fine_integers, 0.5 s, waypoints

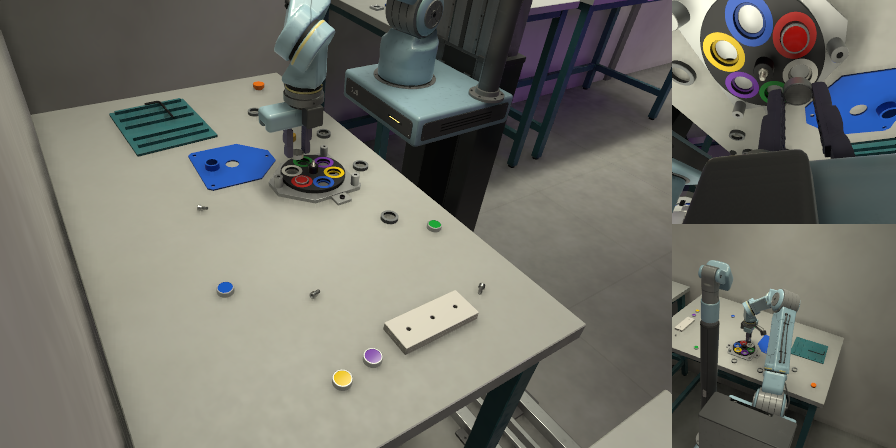R 529 291 74, 0 0 -100, 100 0 0, 23. Base. Camera 923 1001 543, -44 -65 -62, -85 52 6
52884,29116,7351,-22209,-22186,-16,2300,0,0,0

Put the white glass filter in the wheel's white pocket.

53293,27920,4407,-22207,-22217,27,1386,0,2,1
